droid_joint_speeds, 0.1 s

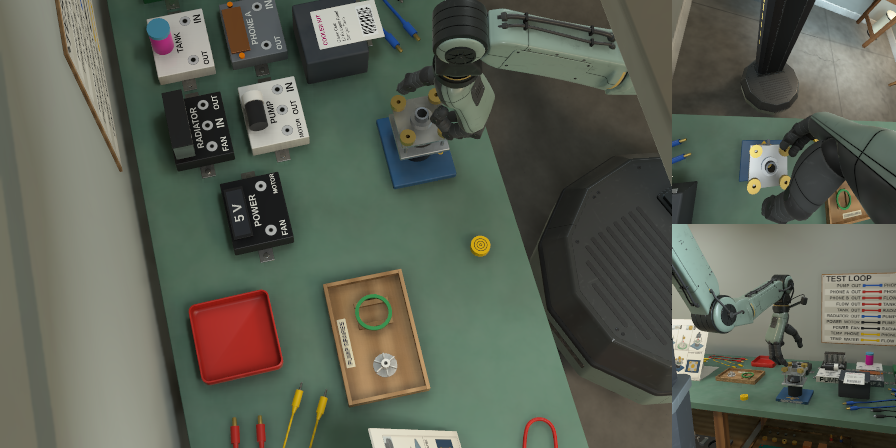R joints 36 25 81 1 -110 -159, 516 -348 187, 30 -45 -84, -46 70 -55, 78, tips 19 8 149, 31 106 150, 8 104 150, -13 48 80. Torso joints 825. Base. Camera 1051 163 1591, -20 -29 -94, -83 56 1

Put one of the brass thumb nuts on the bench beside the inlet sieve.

[-0.01, 0.01, 0.06, 0.05, -0.04, 0.88, 0.47, 0.001, 0.031, 0.000, 0.000, -0.038, 0.000, 0.000, -0.030, 0.000, 0.000, 0.000, 0.000, 0.000, 0.000, 0.000, 0.00]
